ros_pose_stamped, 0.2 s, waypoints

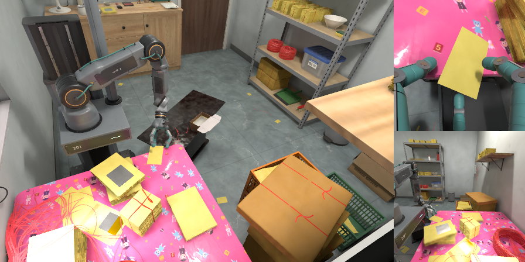R 191 320 18, 71 -35 -61, -44 -90 0, 76, tips 0 -46 147, 40 23 147, -40 23 147. Camera 1012 89 922, -64 36 -68, 44 90 6
pose: {position: {x: 0.1912, y: 0.3201, z: 0.0176}, orientation: {x: 0.875, y: -0.203, z: 0.428, w: 0.100}}
gripper: {position: 0.0756}
thumb: {thumb_x: 0.0000, thumb_y: -0.0456, thumb_z: 0.1470}
index: {index_x: 0.0395, index_y: 0.0229, index_z: 0.1466}
middle: {middle_x: -0.0402, middle_y: 0.0227, middle_z: 0.1469}

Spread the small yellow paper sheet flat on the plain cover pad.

pose: {position: {x: 0.1933, y: 0.3195, z: 0.0176}, orientation: {x: 0.876, y: -0.203, z: 0.427, w: 0.099}}
gripper: {position: 0.0757}
thumb: {thumb_x: 0.0000, thumb_y: -0.0455, thumb_z: 0.1470}
index: {index_x: 0.0393, index_y: 0.0234, index_z: 0.1467}
middle: {middle_x: -0.0403, middle_y: 0.0234, middle_z: 0.1468}
